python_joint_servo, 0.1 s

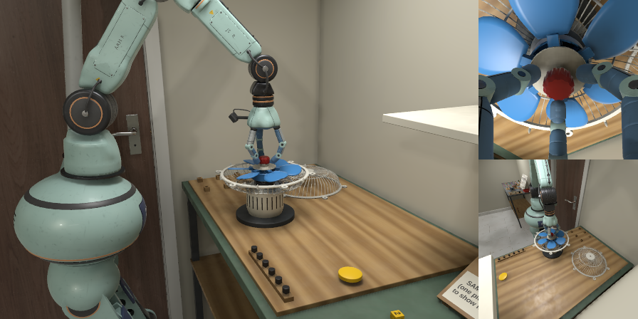R joints 12 21 111 2 43 -36, 437 -94 194, 0 0 -100, 93 38 0, 41, tips 0 -28 147, 25 14 146, -25 14 146. Torso joints 307. Base. Camera 18 -1115 494, 31 91 -27, 94 -33 -3
arm.servo_j([0.211, 0.363, 1.943, 0.033, 0.742, -0.623])
arm.gripper.move(0.041)
arm.move_thumb(0.000, -0.028, 0.147)
arm.move_index(0.025, 0.014, 0.146)
arm.move_middle(-0.025, 0.014, 0.146)
torso.move(0.307)
base.move(0.000, 0.000, 0.000)

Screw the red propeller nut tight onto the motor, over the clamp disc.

arm.servo_j([0.211, 0.364, 1.942, 0.032, 0.744, -1.074])
